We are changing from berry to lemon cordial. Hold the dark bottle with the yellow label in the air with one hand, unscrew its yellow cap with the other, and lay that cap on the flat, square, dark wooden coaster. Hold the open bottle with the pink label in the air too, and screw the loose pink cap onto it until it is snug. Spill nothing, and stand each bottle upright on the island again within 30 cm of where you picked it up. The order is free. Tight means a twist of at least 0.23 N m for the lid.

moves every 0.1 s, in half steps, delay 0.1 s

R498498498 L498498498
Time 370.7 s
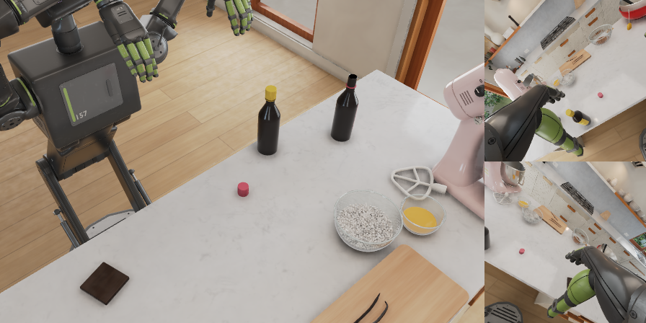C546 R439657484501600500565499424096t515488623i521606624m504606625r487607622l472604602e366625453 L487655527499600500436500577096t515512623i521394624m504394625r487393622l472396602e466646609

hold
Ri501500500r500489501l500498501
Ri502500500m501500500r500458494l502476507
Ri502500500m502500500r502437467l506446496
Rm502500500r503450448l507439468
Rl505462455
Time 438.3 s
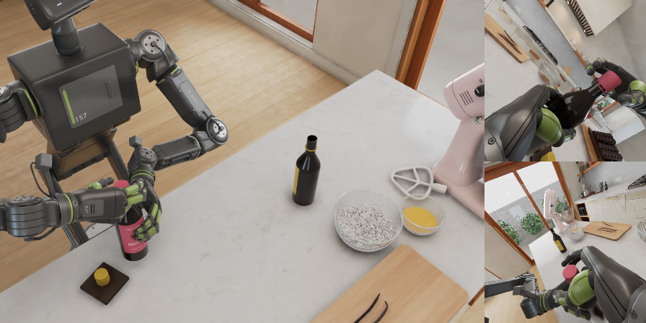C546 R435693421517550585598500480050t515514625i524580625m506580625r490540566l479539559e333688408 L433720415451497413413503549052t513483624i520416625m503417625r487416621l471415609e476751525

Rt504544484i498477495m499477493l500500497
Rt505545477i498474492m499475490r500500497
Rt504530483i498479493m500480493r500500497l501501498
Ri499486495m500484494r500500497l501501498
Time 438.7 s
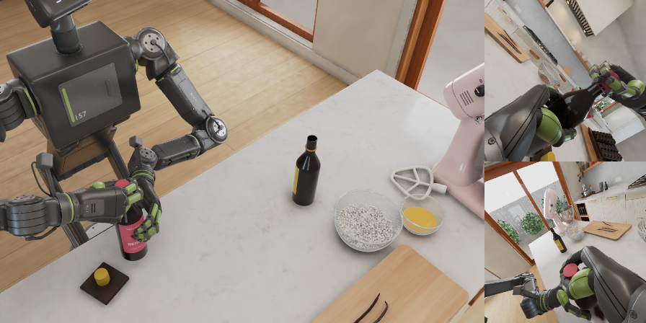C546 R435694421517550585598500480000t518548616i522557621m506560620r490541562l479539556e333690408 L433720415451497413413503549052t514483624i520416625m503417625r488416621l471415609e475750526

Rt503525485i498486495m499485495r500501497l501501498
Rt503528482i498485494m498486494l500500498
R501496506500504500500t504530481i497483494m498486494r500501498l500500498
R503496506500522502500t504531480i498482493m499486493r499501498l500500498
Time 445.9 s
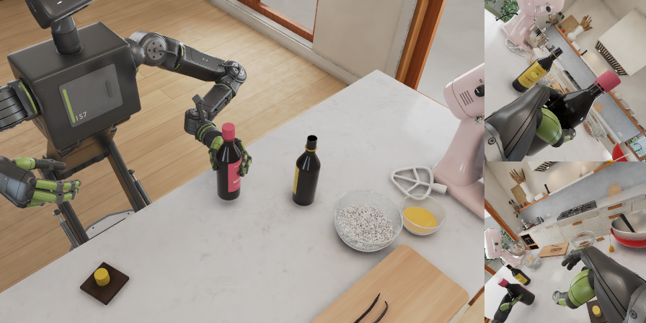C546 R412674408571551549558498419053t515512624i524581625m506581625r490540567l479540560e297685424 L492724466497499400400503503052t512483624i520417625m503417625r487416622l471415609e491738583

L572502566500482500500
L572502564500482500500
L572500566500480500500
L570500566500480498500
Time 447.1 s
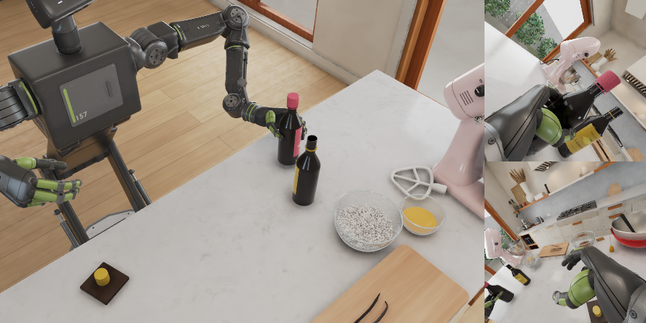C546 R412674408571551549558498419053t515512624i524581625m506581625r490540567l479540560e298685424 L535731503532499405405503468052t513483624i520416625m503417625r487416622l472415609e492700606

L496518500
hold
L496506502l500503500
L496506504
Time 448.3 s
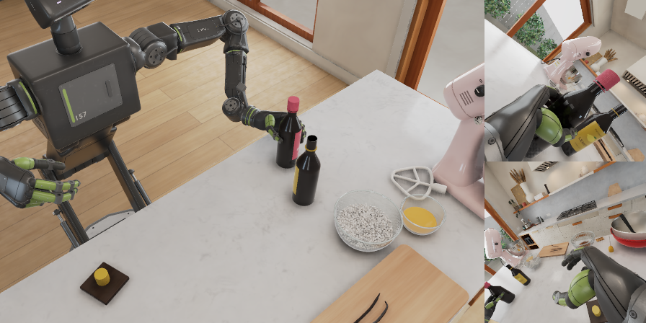C546 R411674408571551549558498419053t515512624i524581625m506581625r490540567l479540560e297685424 L535734503532499405405504468052t516484624i520416625m504417625r488417622l472416609e492704605

R500498502
L500496502500500500500
Ll500503500
hold
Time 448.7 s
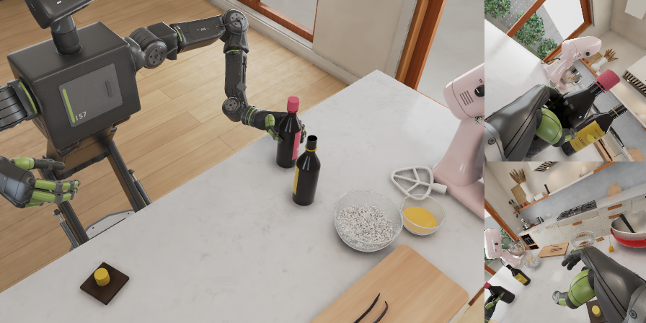C546 R411674408571551549558498419053t515512624i524581625m506581625r490540567l479540560e297685424 L535734503532499405405504468052t515484624i520416625m504417625r487417622l472416609e492704605

hold
Lt502447477l501505501
L498496502
hold
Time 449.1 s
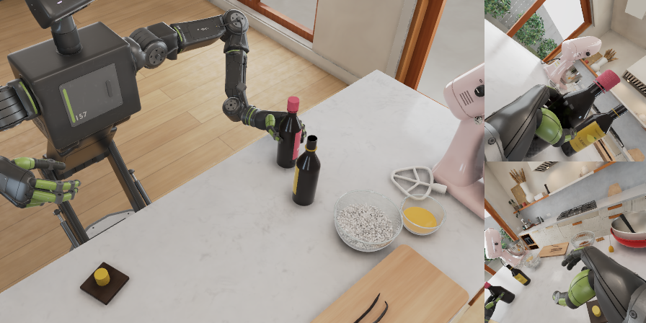C546 R412674408571551549558498419053t515512624i524581625m506581625r490540567l479540560e298685424 L535734503532499405405504468052t515484624i520417625m503417625r487417622l472416609e492704605

Ll501504500
L498496500
L498498500t501456484i500524496m502516497r501506499l501503500
Lt499482497i500509499m501506499r500502500l500501501
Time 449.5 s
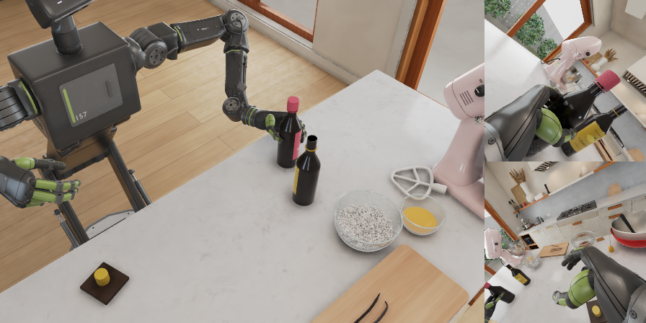C546 R412674408571551549558498419053t515512624i524581625m506581625r490540567l479540560e298685424 L535734503532499405405504468052t514484624i520417625m503417625r487417622l472416609e492704605

Lt500501500i500499500m500499500r500499500l500500501
Lt500503500i500497500m499497500r500497500
Lt501504499i500495500m499495500r500495500l500495500
Lt501518499i500484500m500485500r500485500l499488497
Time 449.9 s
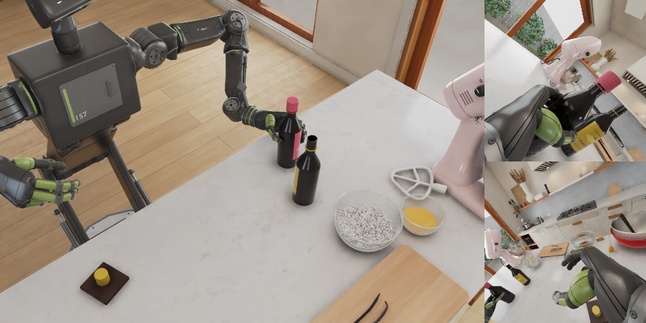C546 R412674408571551549558498419053t515512624i524581625m506581625r490540567l479540560e298685424 L535734503532499405405504468058t514488624i520414625m503415626r487414622l472415609e492704605

Lt501524499i500481499m500482500r500486500l500485495
Lt500515500i501489500m501490500l500492496
Lt500503500i501501500m501500499r500499500
Li500506501r500501500
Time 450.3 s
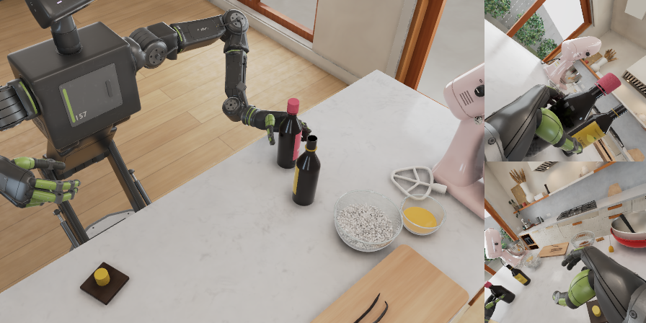C546 R411674408571551549558498419053t515512624i524581625m506581625r490540567l479540560e298685424 L535734503532499405405504468096t515508624i521396625m504399626r487400622l472403606e492704605

Lt500497501i500502500m500502500l500498499
Lt500499500i500497498
L498498502t500505499i500491497m500494500r500494500l500493497
L495502513t500507498i501489497m500492500r500492500l499493496
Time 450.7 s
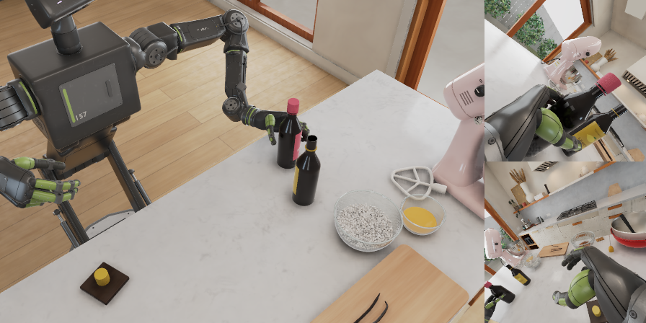C546 R411674408571551549558498419053t515512624i524581625m506581625r490540567l479540560e297685424 L535734503532499405405504468087t515505624i521404627m504401625r487401622l473403606e492704605

L491504527500500502500l499493496
L485498542
L478492555
L474488571
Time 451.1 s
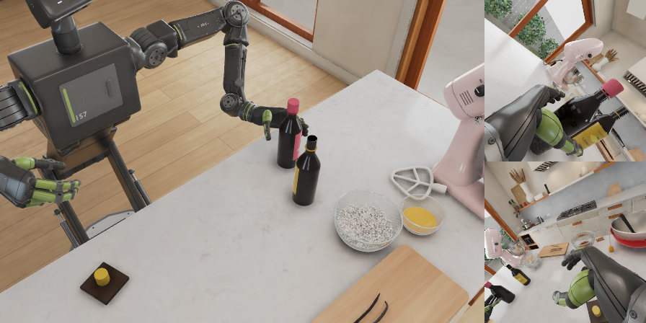C546 R412674408571551549558498419053t515512624i524581625m506581625r490540567l479540560e297685424 L533734510533499405406503467096t515512623i521394624m504394625r487393622l473399604e493696606

L471486584
L468484588
L468484586498502500500
L473486576
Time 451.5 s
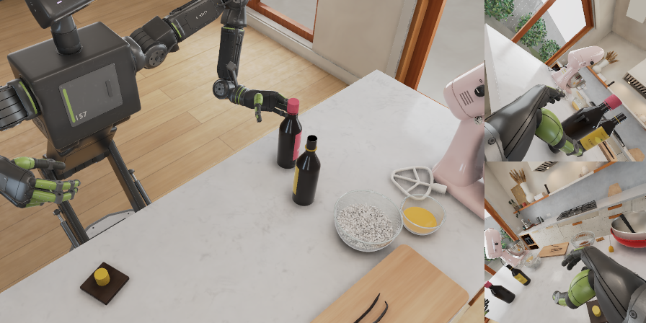C546 R411674408571551549558498419053t515512624i524581625m506581625r490540567l479540560e297685424 L526732528533500406406503467096t515512623i521394624m504394625r487393622l473399604e492674602

L479490561
L488494536
hold
hold
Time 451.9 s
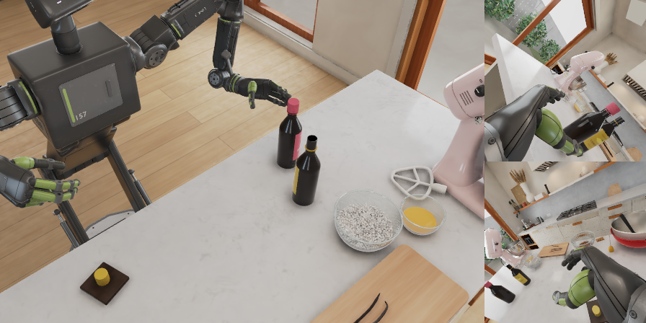C546 R411674408571551549558498419053t515512624i524581625m506581625r490540567l479540560e297685424 L522730539532499405405503468096t515512623i522394624m504394625r487393622l473399604e491665599

hold
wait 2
L500500498
hold
hold
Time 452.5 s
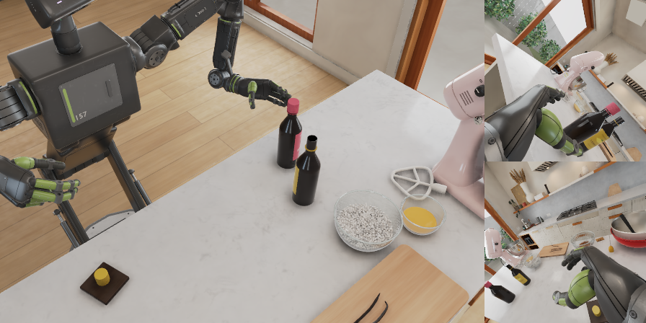C546 R411674408571551549558498419053t515512624i524581625m506581625r490540567l479540560e298685424 L523730539532499405405503468096t515512623i522394624m504394625r487393622l473399604e491666599

hold
L498498500
hold
hold
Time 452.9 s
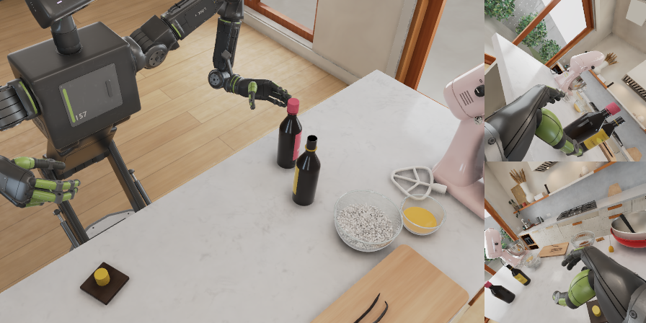C546 R411674408571551549558498419053t515512624i524581625m506581625r490540567l479540560e298685424 L523730539532499405405503468096t515512623i522394624m504394625r487393622l473399604e491666599

hold
hold
hold
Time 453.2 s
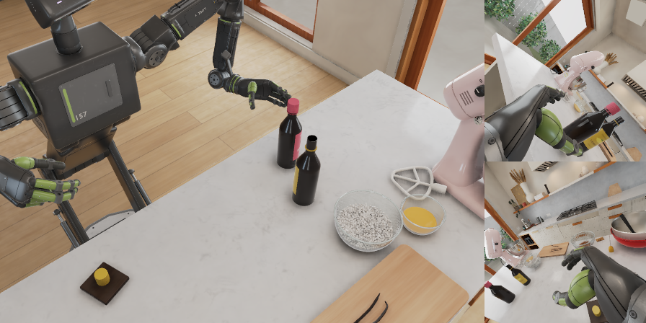C546 R411674408571551549558498419053t515512624i524581625m506581625r490540567l479540560e298685424 L523730539532499405405503468096t515512623i521394624m504394625r487393622l473399604e491666599

hold
hold
hold
hold
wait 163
done
